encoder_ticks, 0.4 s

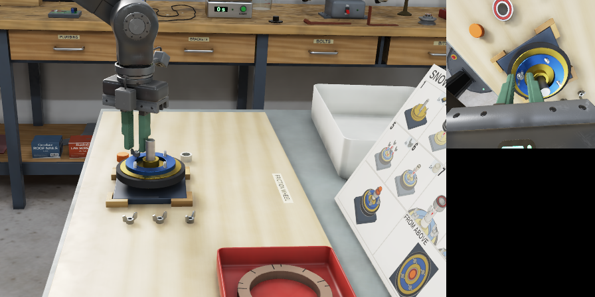R joints -12 30 95 0 55 -52, 503 25 93, 0 0 -100, 90 -43 0, 20. Torso joints 436. Base. Camera 581 -1016 500, 7 93 -37, 100 -7 4
1915,2390,3128,2047,2674,1451,20,436,0,0,2048

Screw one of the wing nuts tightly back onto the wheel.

1915,2402,3135,2047,2655,1446,0,436,0,0,2048
